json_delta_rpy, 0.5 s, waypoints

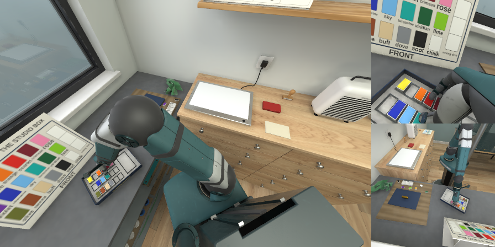R 339 478 38, -27 27 -92, 89 44 -14, 17, tips 15 22 124, 16 66 124, 7 43 74. Base. Camera 7 144 710, 54 -22 -81, -37 -93 0

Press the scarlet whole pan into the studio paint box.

{"arm": {"position": {"x": 19.1, "y": -36.5, "z": 23.6}, "rotation": {"roll": 2.3, "pitch": 0.8, "yaw": -7.0}, "grip": 0.30, "thumb": {"thumb_x": 0.0, "thumb_y": -4.0, "thumb_z": 0.0}, "index": {"index_x": -1.9, "index_y": 12.2, "index_z": 1.4}, "middle": {"middle_x": 0.0, "middle_y": 0.1, "middle_z": 0.2}}}
